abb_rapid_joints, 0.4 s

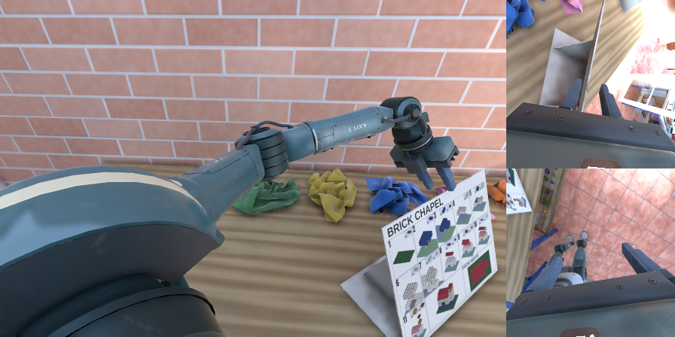R joints 130 68 -94 116 -60 113 -127, 330 -301 473, 0 0 -100, 0 -100 0, 110. L joints 76 30 -62 56 -91 64 18, 691 182 291, 41 -49 -76, -10 -86 50, 34. Torso joints 495. Base. Head 54 34. Camera 81 72 641, 49 67 -57, 81 -59 0
T_ROB_R: MoveAbsJ [130.0,68.2,-93.5,115.8,-60.4,112.9,-126.6], vmax, fine, tool0;
T_ROB_R: g_MoveTo 110.0;
T_ROB_L: MoveAbsJ [75.5,30.5,-62.5,55.6,-91.1,64.2,18.5], vmax, fine, tool0;
T_ROB_L: g_MoveTo 34.5;
Set_torso [495.3];
Set_base [0.0,0.0,0.0];
Set_head [53.9,34.4];

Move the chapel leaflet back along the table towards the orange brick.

T_ROB_L: MoveAbsJ [71.4,29.0,-63.9,56.5,-93.1,59.0,19.9], vmax, fine, tool0;
